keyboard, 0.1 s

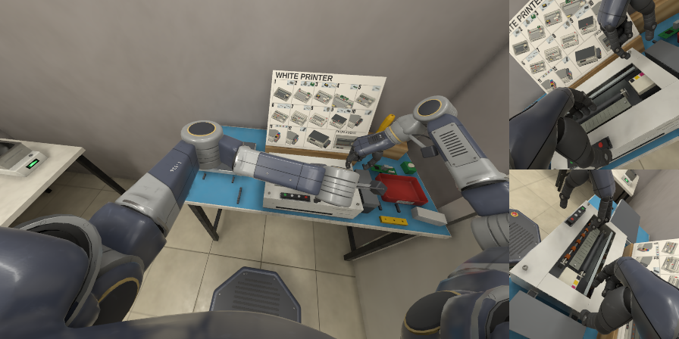R 367 480 375, 11 99 -1, -98 11 14, 26, tips 15 18 124, 15 76 125, 6 43 74, -10 40 66, -22 39 60. L 200 485 287, 5 100 2, -14 3 -99, 68, tips 15 -5 124, 21 -88 125, 4 -88 125, -12 -89 122, -28 -91 109. Base. Camera 1431, 0 80 60, 100 0 0

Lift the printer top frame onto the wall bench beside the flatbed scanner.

R> a1 f16 s1 L> a1 f15 s1
